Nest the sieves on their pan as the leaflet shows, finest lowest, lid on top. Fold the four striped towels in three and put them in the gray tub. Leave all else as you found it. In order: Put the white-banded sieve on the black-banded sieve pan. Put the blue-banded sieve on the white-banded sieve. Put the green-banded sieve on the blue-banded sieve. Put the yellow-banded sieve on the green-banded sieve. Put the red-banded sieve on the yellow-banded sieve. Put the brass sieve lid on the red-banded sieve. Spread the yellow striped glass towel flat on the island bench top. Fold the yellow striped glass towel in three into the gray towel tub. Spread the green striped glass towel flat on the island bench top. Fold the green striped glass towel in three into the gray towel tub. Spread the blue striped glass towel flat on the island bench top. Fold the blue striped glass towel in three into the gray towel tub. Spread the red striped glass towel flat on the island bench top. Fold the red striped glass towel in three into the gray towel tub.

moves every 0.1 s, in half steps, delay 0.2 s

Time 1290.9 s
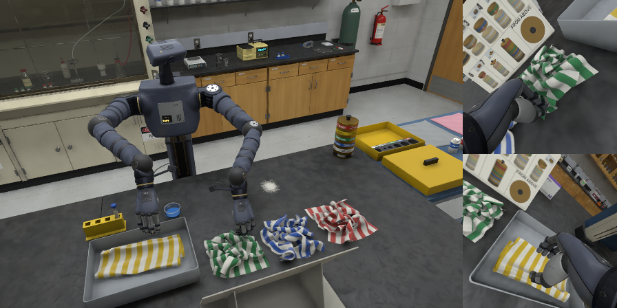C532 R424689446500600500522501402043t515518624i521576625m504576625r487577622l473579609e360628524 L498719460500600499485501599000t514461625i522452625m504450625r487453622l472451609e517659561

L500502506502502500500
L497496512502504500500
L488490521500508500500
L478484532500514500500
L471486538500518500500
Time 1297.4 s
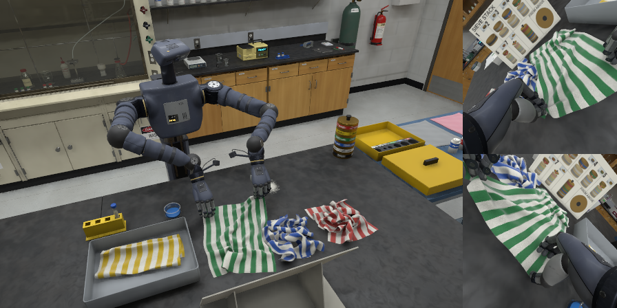C532 R465719494500600500542500409044t515517624i521577625m504576625r487577622l473579609e382634513 L518707501499600500485500599000t513460625i522452625m504450625r487453622l472451609e540655602

Rt501504500i500496500m500496500r500495500l500495500
Rt501504500i500496500m500496500r500495500l500495500
Ri500496500m500496500r500495500l500495500
Rt501505500i500496500m500496500r500495500l500495500
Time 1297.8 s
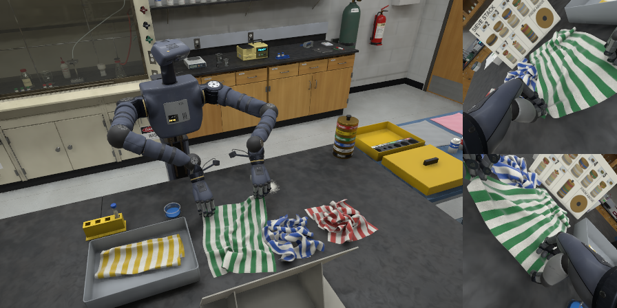C532 R465719495500600500542500409037t514520624i521572625m504571625r488572622l473573609e382634513 L518707501499600500485500599000t513460625i522452625m504450625r487453622l472451609e540655602

Ri500496500m500496500r500495500l500495500
Rt500505500i500496500m500496500r500495500l500495500
Rt500505500i500496500m500496500r500495500l500495500
Rt500505500i500496500m500496500r500495500l500495500
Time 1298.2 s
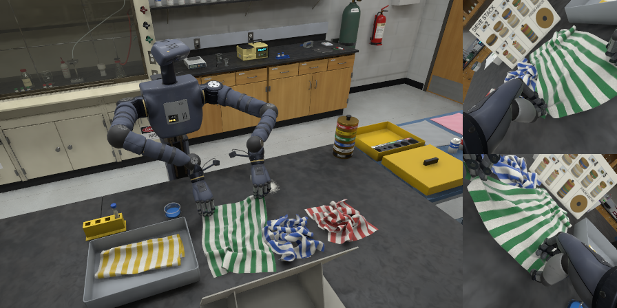C532 R465719495500600500542500409029t515523624i521567625m504566625r488565622l472567609e382634513 L518707501499600500485500599000t513460625i522452625m504450625r487453622l472451609e540655602

Rt500506500i500496500m500496500r500495500l500495500
Rt501506500i500496500m500496500r500495500l500495500
Rt501506500i500496500m500496500r500495500l500495500
Rt501506500i500496500m500495500r500495500l500494500
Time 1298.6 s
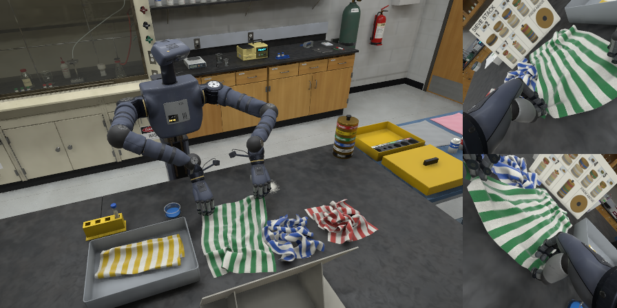C532 R465719495500600500542500409020t514526625i521562625m504562625r487559622l472561609e382634513 L518707501499600500485500599000t513460625i522452625m504450625r487453622l472451609e541655602

Rt500506500i500496500m500495500r500495500l500494500
Rt500506500i500495500m500495500r500495500l500494500
Rt500507500i500495500m500495500r500495500l501495500
Rt500508499i500495500m500495500r500495500
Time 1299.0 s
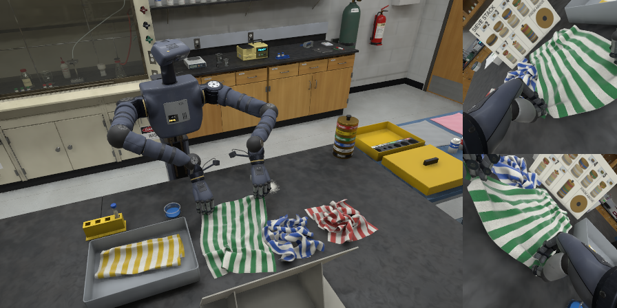C532 R465719495500600500542500409010t515532625i521558625m504556625r487553622l472554609e382634513 L518707501499600500485500599000t513460625i522452625m504450625r487453622l472451609e541655602

Rt501508500i500494500m500495500
Rt501508499i500494499m500494499
Rt501503499i500493498
Rt501513496i499493498m500496498
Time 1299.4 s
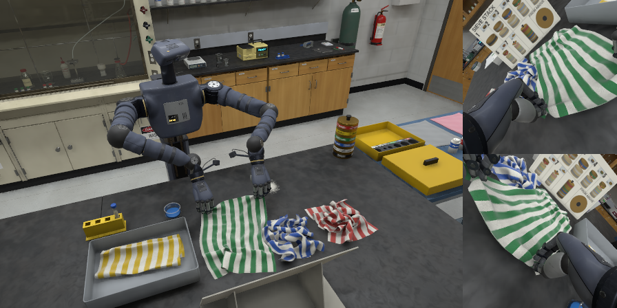C532 R465719495500600500542500409001t514536625i521554626m504552626r487547622l473549609e382634513 L518707501499600500485500599000t513460625i522452625m504450625r487453622l472451609e541655602

Rt502522493i499489496m501494497
Rt503529489i498486494m501493496
hold
hold
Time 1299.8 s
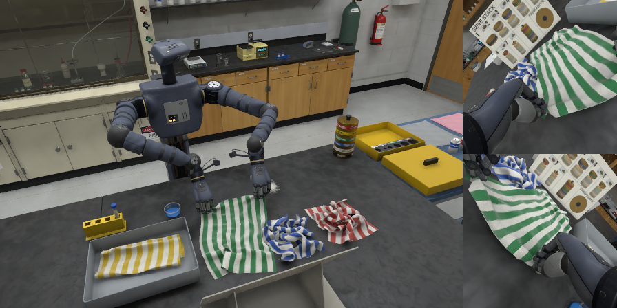C532 R465718494500600499542499409000t514537626i521551626m504551626r487547622l473549609e382634513 L518707501499600500485500599000t513460625i522452625m504450625r487453622l472451609e541655602

hold
hold
hold
L500500498
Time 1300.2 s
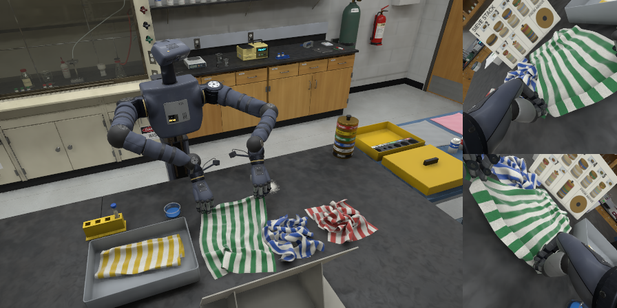C532 R465719495500600499542499409000t513538625i519552626m504551626r487547622l473549609e382634513 L518707501499600500485500599000t513460625i522452625m504450625r487453622l472451609e541655602

R498502498 L500496498
R496494496 L500492500
R496480494 L500482500498500500500
R497464492498498498500 L500472502
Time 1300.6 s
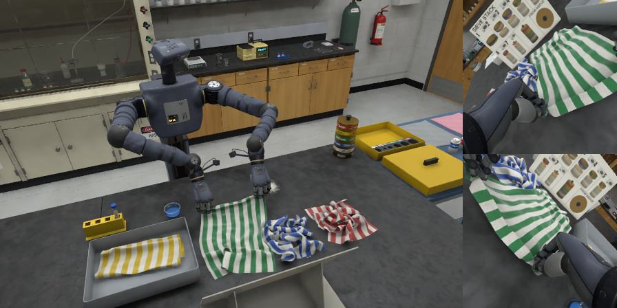C532 R465718494500600500542500409000t513538625i519552626m504552626r487547622l473549609e382634513 L518706501499600500485500599000t513460625i522452625m504450625r487453622l472451609e541655602

R495450492 L498464504496500500500
R493442487498500498500e484458503 L498458504496500498500
R495438488496500498500e482460503 L500456504496500498500
R495436486496498500500e480464503 L500454504496500500500
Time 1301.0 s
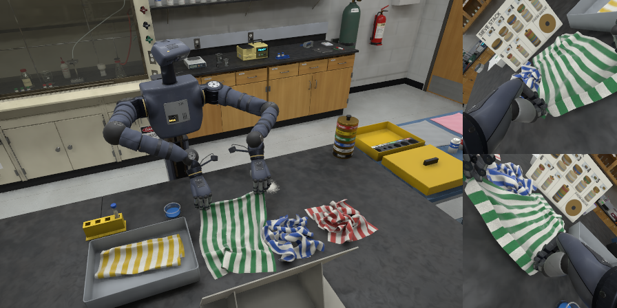C532 R464710492501600499543498410000t513538625i519552626m504552626r487547622l473549609e379630512 L518700501500600498485502599000t513460625i522452625m504450625r487453622l472451609e541653603

R495436486498498500500e482464505 L502452502496500500500
R497436486496498498500e483464507 L500450500496500500500
R499436486494500498500 L502448498494500500500
R499434486494500498500 L504446496494500500500
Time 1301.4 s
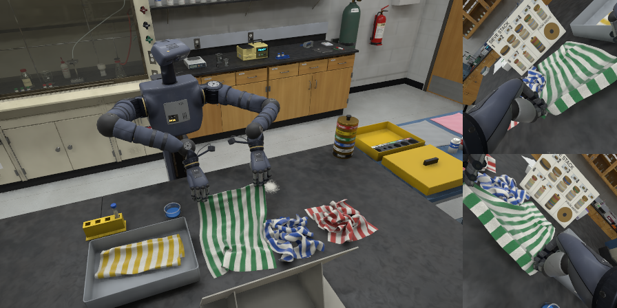C532 R463696489502600496544495410000t513538625i519552626m504552626r487547622l473549609e375621513 L518689502501600495485505599000t513460625i522452625m504450625r487453622l472451609e543649604

R501436484494498498500 L504444494494500500500
R501438484494500498500 L502444494494500498500
R501436484494500498500 L502444494494500498500
R501436484494498498500 L504444494492500499500e502472500
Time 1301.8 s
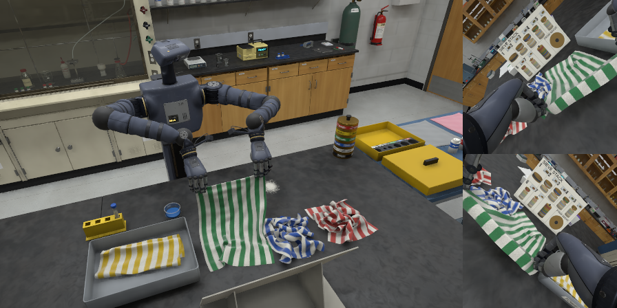C532 R463683486504600492544491411000t513538625i519552626m504552626r487547622l473549609e372614515 L519679501501600491485509598000t513460625i522452625m504450625r487453622l472451609e543646604

R499436484494498498500 L504444494492500499500e500476498
R501436486494500496500 L504444494494500498500e500478498
R501438484492500495500 L504446494494500498500
R501438484494500498500 L505444492494500500500
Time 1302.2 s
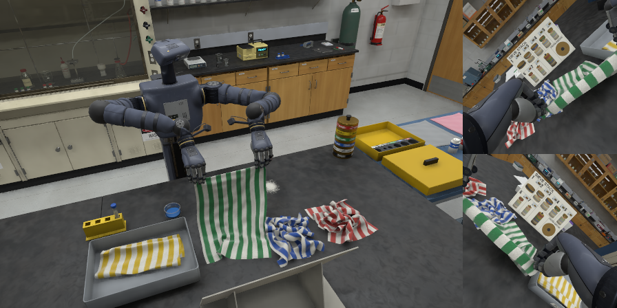C532 R463667482507599487545485412000t513538625i519552626m504552626r487547622l473549609e370608517 L519665499502599485486515598000t513460625i522452625m504450625r487453622l472451609e543641604

R501436484494500498500 L505442490494500500500
R503436486494500498500 L507440490494500500500
R503436486494500498500 L507438490494498500500
R503436486494500498500 L507436488494498498500
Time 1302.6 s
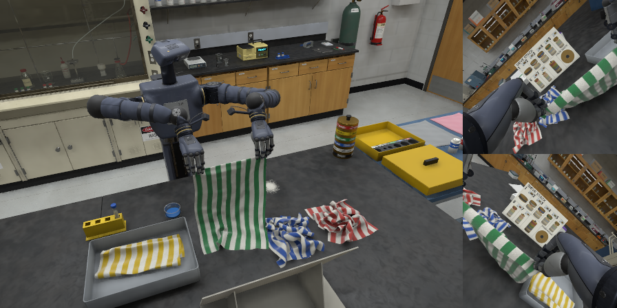C532 R464653478509598483544480413000t513538625i519552626m504552626r487547622l473549609e368604519 L520652497503598480486520597000t513460625i522452625m504450625r487453622l472451609e543636602

R503436486494500498500 L505436488494500498500
R503436484494500498500 L507436486494500498500
R503438484494500498500 L507436486494500498500
R501440486494500498500 L507440488494500500500e489468489
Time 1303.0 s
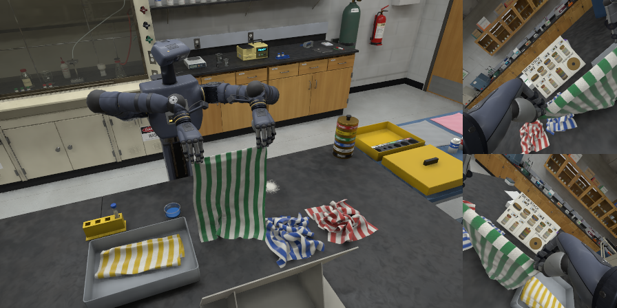C532 R465639475511597479544476414000t513538625i519552626m504552626r487547622l473549609e369599521 L521638494503597476486524596000t513460625i522452625m504450625r487453622l472451609e541631599

R501448488 L505448490494500500500
R503458492496500498500e507482511 L505458492
R502472494 L504472494498500498500
R500484494 L504484496
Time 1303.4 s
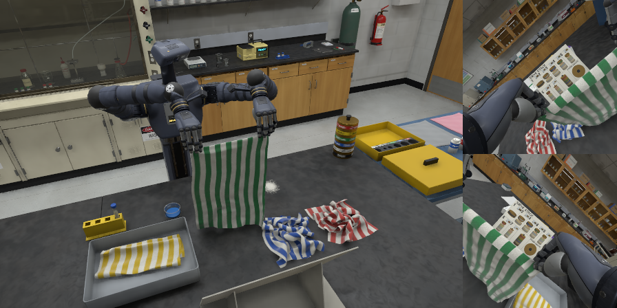C532 R466627473513596476544472414000t513538625i519552626m504552626r487547622l473549609e370596523 L522626491504596472486528595000t513460625i522452625m504450625r487453622l472451609e538625596

L502494498498500500500
L502500500
hold
hold
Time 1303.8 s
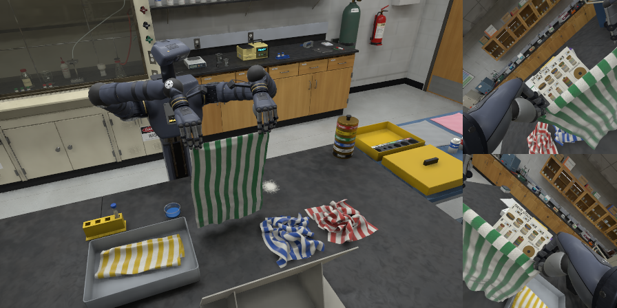C532 R466623472513596475544471415000t513538625i519552626m504552626r487547622l473549609e371594524 L522622490504596471486529595000t513460625i522452625m504450625r487453622l472451609e537622595

hold
hold
hold
hold
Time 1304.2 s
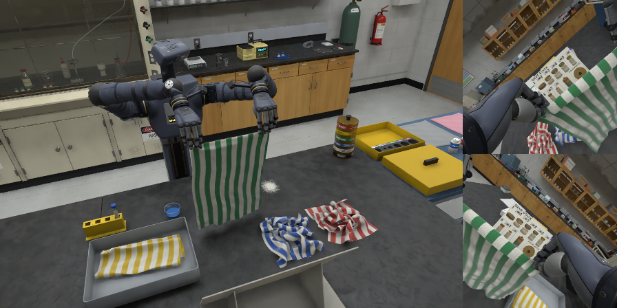C532 R466623472513596475544471415000t513538625i519552626m504552626r487547622l473549609e371594524 L522622491504596471486530595000t513460625i522452625m504450625r487453622l472451609e537623595

hold
hold
hold
hold
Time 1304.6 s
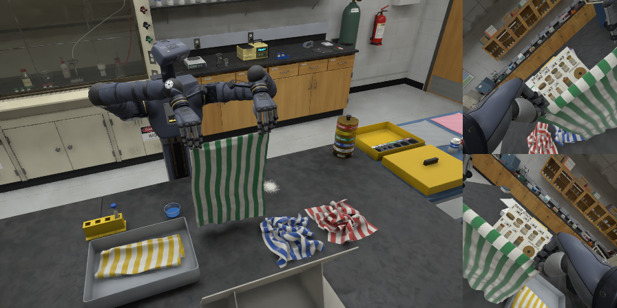C532 R466623472513596475544471415000t513538625i519552626m504552626r487547622l473549609e371594524 L522622491504596471486530595000t513460625i522452625m504450625r487453622l472451609e537623595

hold
R498500500
hold
hold
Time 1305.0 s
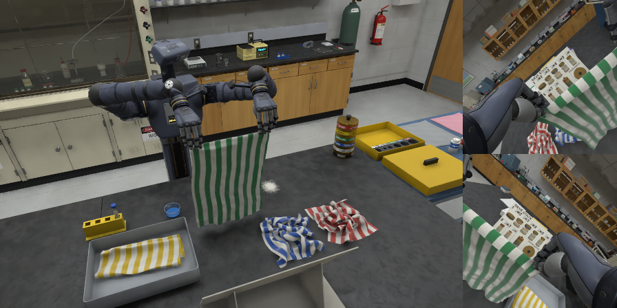C532 R466623472513596475544471415000t513538625i519552626m504552626r487547622l473549609e371594524 L522622491504596471486530595000t513460625i522452625m504450625r487453622l472451609e537623595

hold
hold
hold
hold
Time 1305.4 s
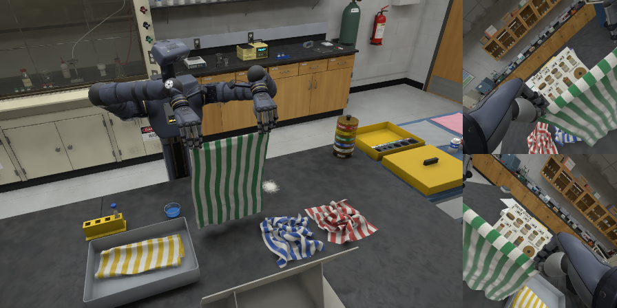C532 R466623472513596475544471415000t513538625i519552626m504552626r487547622l473549609e370594524 L522622491504596471486530595000t513460625i522452625m504450625r487453622l472451609e537623595

hold
hold
hold
hold
